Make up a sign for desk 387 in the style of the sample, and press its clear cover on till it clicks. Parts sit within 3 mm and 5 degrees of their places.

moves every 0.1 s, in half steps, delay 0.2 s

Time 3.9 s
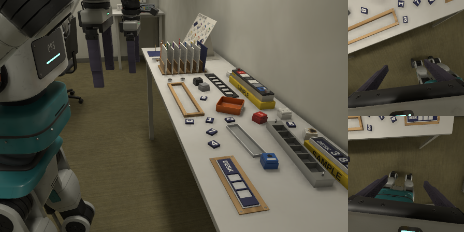C527 R457564432500600500501500400128e455509358 L466584517500600500501500400128e411507567

hold
B502500503
B507500511
B515500523
B523501534
L501502502 B530501544
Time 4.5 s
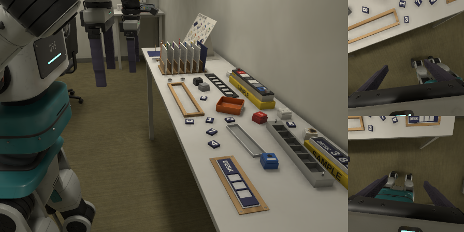C527 R461564435500600500504500400128e461509361 L466584520500600500505500400128e410507568

B536502554
R501500502 B541502562
B545503568
B548503572
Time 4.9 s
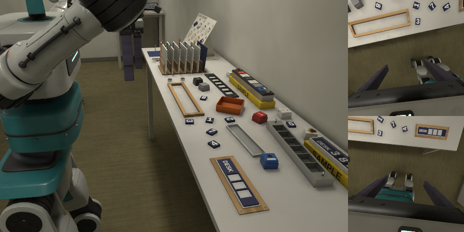C527 R477564449500600500520500402128e489509376 L469584533500600500521500402128e405508573

L500500502 B550504576
B550504577
B550504577
B549503575
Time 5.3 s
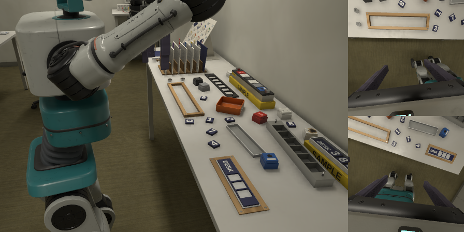C527 R495564473500600500542500409128e523509404 L468584554500600500542500409128e397508577

B547503572
B544503566
B539502559
B533502551
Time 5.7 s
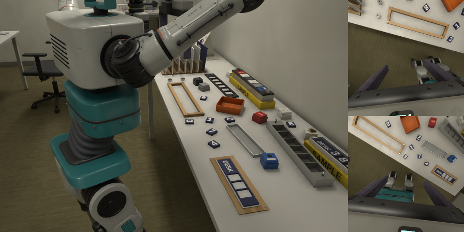C527 R507564500500600500561500421128e549509439 L463584572500600500561500421128e388508580

B527501542
B521501532
L500500498 B514500521
B506500509
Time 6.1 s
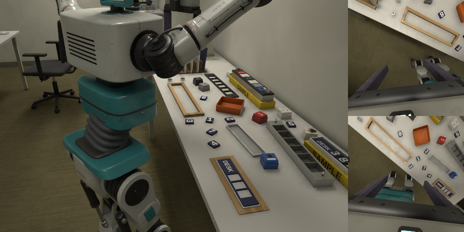C527 R511564517500600500571500429128e561509462 L457584583500600500571500430128e383508580

R499500496 L500498498
L500498498
hold
hold
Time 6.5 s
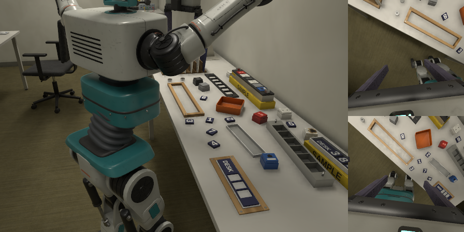C527 R511564518500600500572500431128e563509465 L457584584500600500572500431128e382507580

hold
hold
R507516514500512500460
R516532528500526500460
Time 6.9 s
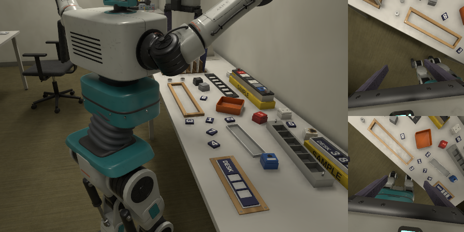C527 R511564518500600500572500431128e563509465 L457584584500600500572500431128e382507580

R520538537500550500460
R522540540500574500500
R522540540500588500500e491492510
R522540538500592500460e490490508
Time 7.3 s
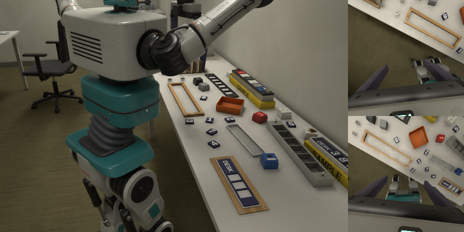C527 R515572526500600499542500409109e562511468 L457584584500600500572500431128e382507580

R522540538502592499462e489492512
R520540537502592499500e489496514
R520538537502594500500e488496518
R520540537500594500500e487496520
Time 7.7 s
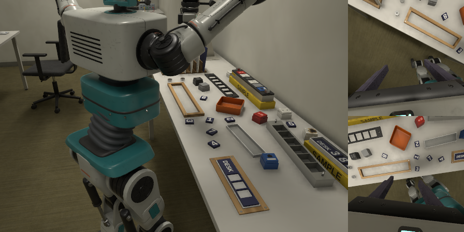C527 R520581534500600500473500404084e560509471 L457584584500600500572500431128e382507580

R522540538500594500500e484496523
R520540537502592499500
R520538537502592499500
R522538538502594500500
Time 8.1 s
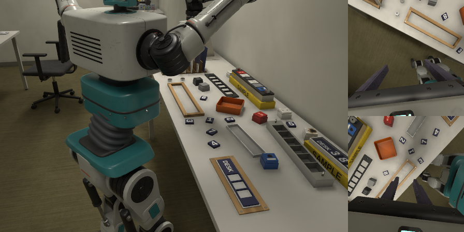C527 R525590542500600499417500445050e556509476 L457584584500600500572500431128e382507580

R522540538500594500500
R520542537500592500500e478502532
R520540537500592498500
R521538536502594499500
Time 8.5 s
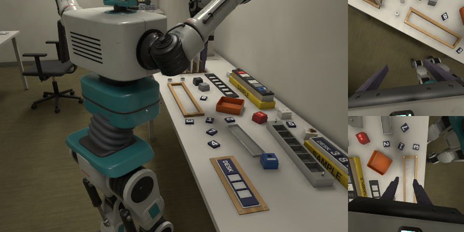C527 R529599551499600499401500512050e553510483 L457584584500600500572500431128e382507580

R521540536502594499500
R522542536500594500500
R520542537500594500500
R521542536500592498500e493536531
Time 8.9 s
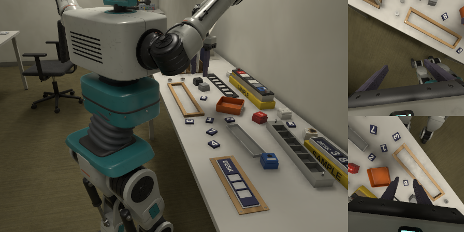C527 R534608559500600499433500574050e548513490 L457584584500600500572500431128e382507580

R519544533502592499500e504548526
R519546533502592500500e507554524
R521554536500588500500e500560529
R519562535500576498500e497566530
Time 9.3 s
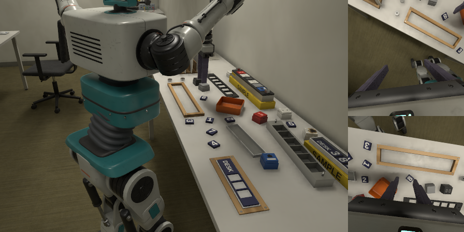C527 R538618566499600500497500600050e548523497 L457584584500600500572500431128e382507580

R513558524500546498500
R507546512502518500500
R503528505
R501512502500500498500
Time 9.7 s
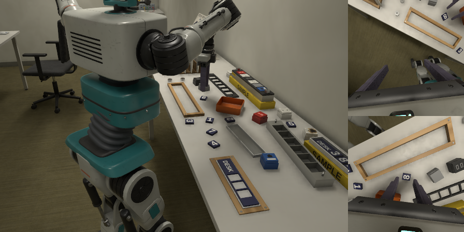C527 R541630572499600500534501594050e547535502 L457584584500600500572500431128e382507580

hold
hold
R500500498
hold
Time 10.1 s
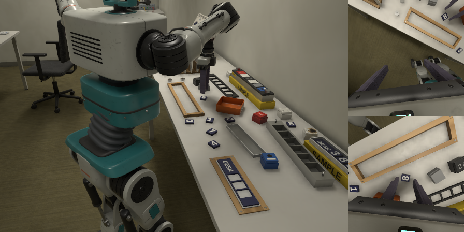C527 R541631572500600500534500594050e546536503 L457584584500600500572500431128e382507580

R500504500
R500518498e506516499
R499536496e511530498
R500544498e508536500
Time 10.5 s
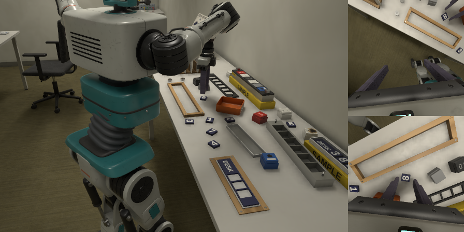C527 R541633572500600500534500594050e547537502 L457584584500600500572500431128e382507580

R500538500e501528504
R500522500
hold
R500500500
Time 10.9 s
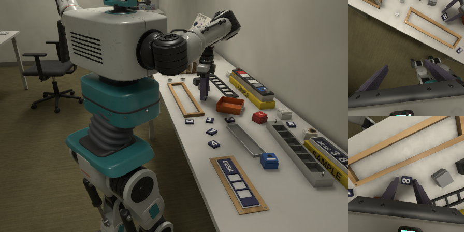C527 R541641571500600500534500594050e548543503 L457584584500600500572500431128e382507580

R500500500500500500460
R500500500500500500460
R500500500500500500460
hold
R500500500500500500460
R500500500500500500490
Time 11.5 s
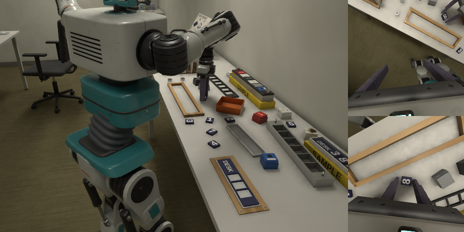C527 R541641571500600500534500594036e548543503 L457584584500600500572500431128e382507580

R500500500500500500490
R500500500500500500490
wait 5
R500476500
R500450498500498500500
R503426486500482500500
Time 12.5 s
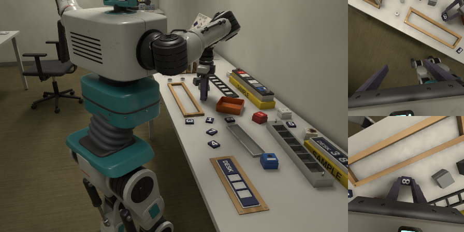C527 R541639571500600500534500594035e548542503 L457584584500600500572500431128e382507580

R507414471500462502500
R514426448500440502500
R517450434500428500500
R515472442498440500500
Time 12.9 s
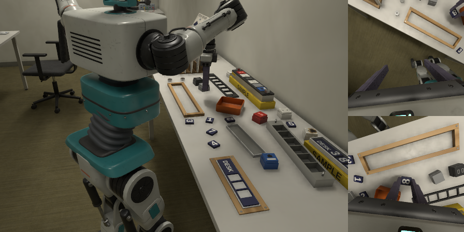C527 R543622565500600501507499600035e554530494 L457584584500600500572500431128e382507580

R510484457498462501500
R505494477498482501500
hold
hold
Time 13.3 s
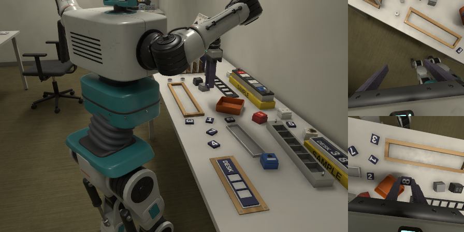C527 R545618555500600500475500597035e560526485 L457584584500600500572500431128e382507580

hold
B499500499
B491500489
B478501473
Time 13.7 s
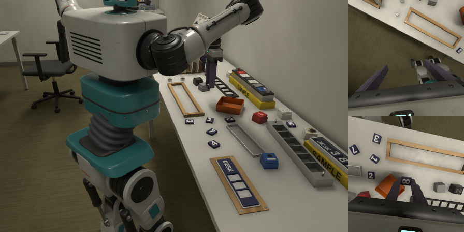C527 R545618555500600500476500597035e560526485 L457584584500600500572500431128e382507580

R499498496 L499498496 B465501456
R497496493502500499500 B455502444
R501498496 L501498496 B451502440
B454502443
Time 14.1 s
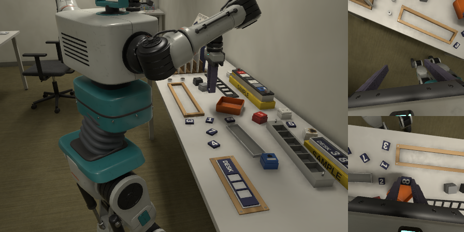C527 R544618533500600500487500599035e551526463 L460584573500600500563500423128e386507578

B464502454
L501502504 B477502470
R501502504
R501502506 L501502504
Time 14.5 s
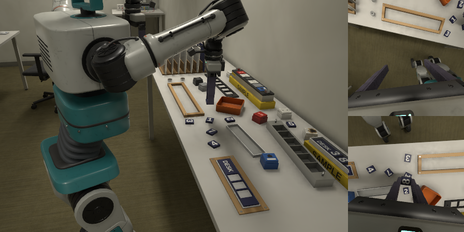C527 R539618508500600501502499600035e536526437 L462584559500600500552500414128e389507575

hold
hold
hold
hold
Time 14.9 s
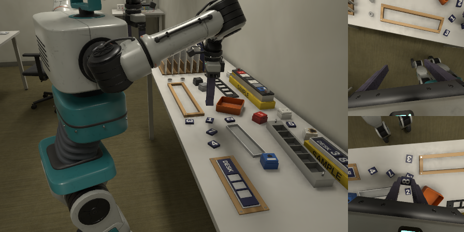C527 R540618509500600500502500600035e536526438 L462584560500600500552500414128e389507575

hold
R503502478500496500500
R505502450500488500500
R510502420500468500500
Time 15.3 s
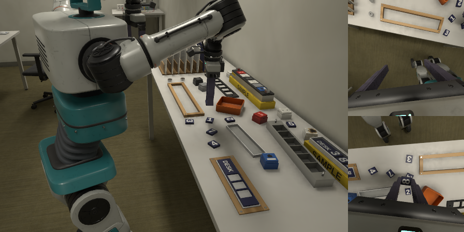C527 R540618507500600500500500600035e536526436 L462584560500600500552500414128e389507575

R514504396500448500500
R515506382500434502500
R514506376498428501500
R515506374498426500500
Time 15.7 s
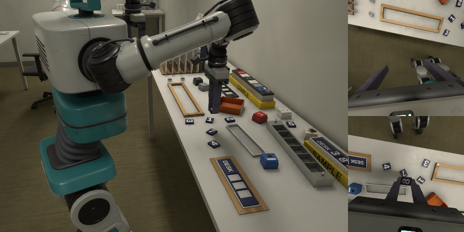C527 R543619486500600501466499594035e541525415 L462584560500600500552500414128e389507575

R516504376498424500500e488510382
R516504376498424500500e479524378
R516506376498424500500e472548374
R517508375498424500500
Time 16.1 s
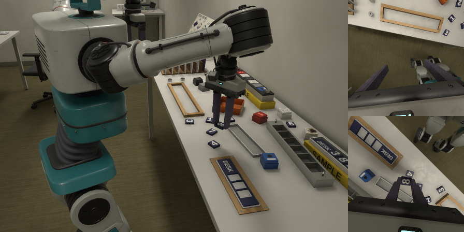C527 R546620459500600501420499560035e539529387 L462584560500600500552500414128e389507575

R515510374498426501500e445558381
R516514376498426500500
R516522378496428499500
R515538391496446499500
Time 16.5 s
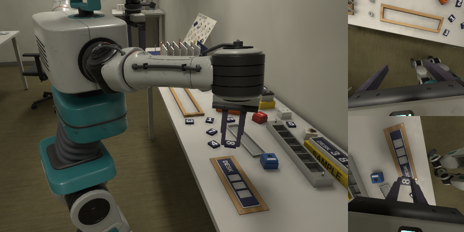C527 R549622432500600502400500508035e527542360 L462584560500600500552500414128e389507575

R512552411498468501500
R509554445498486500500
R503546478
R501528496
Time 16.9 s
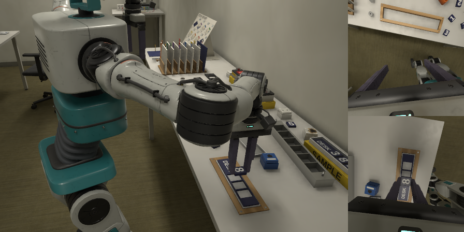C527 R552632413500600501402500480035e515550349 L462584559500600500552500414128e389507575

R501512502500500500500
hold
R500500500
hold
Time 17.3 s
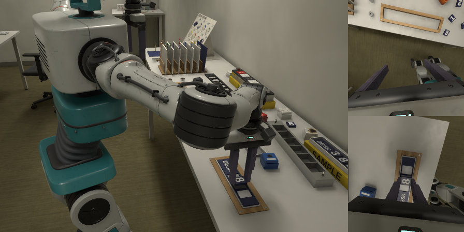C527 R552636413500600500402500480035e516551349 L462584560500600500552500414128e389507575

hold
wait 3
R501500502
hold
hold
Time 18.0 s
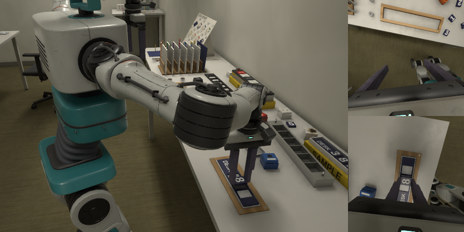C527 R552636413500600500402500480035e516551349 L462584560500600500552500414128e389507575

hold
R500504498
R500510498
R500512498
